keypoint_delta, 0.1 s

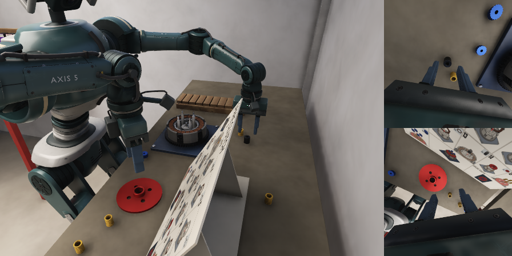R -139 348 443, -1 100 -1, 45 0 -89, 52. L 187 474 757, 0 100 0, -95 0 30, 44. Base. Camera 531, -2 52 85, 100 3 0

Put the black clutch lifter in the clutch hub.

R500500500 L501516500499500501499500501
